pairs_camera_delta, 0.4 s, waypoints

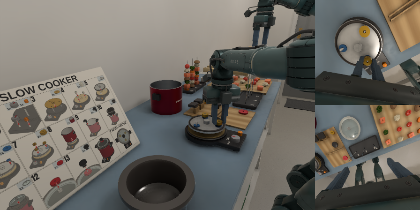R 479 -288 928, 4 92 38, 70 -30 65, 110. L 214 53 691, 5 93 37, 99 -9 10, 22. Base. Camera 399, -4 -92 -38

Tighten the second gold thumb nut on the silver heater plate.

L: position x=+0 y=+1 z=+1 rotation rx=+2.6 ry=+49.3 rz=+19.6 grip=-6 | base forward=+0 left=+0 turn_left=+0.0
